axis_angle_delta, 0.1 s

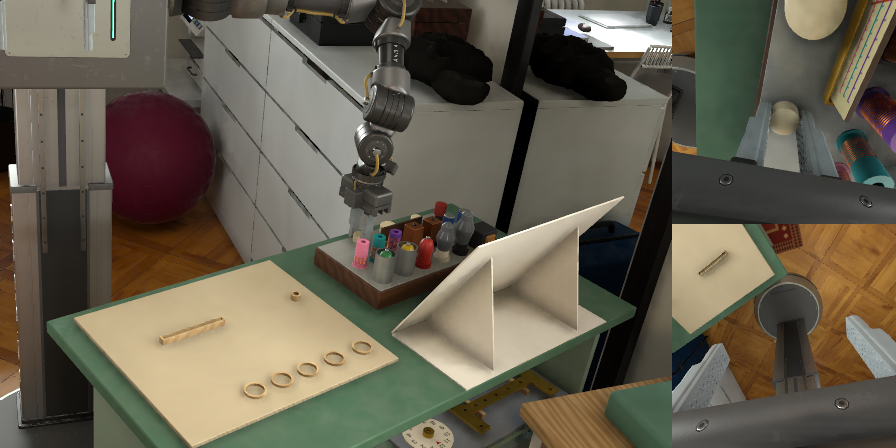R 383 -52 509, 0 0 -100, 0 -100 0, 110. L 246 571 62, 0 0 -100, 94 34 0, 25. Base. Camera 1734 -133 925, -82 36 -46, 34 93 12

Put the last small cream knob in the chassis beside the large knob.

right position: 0.0 -0.1 0.0; rotation: 0.81 -0.58 0.08 0.1
left position: 0.0 0.0 0.2; gripper: 4.0
base: 0.0 0.0 0.0
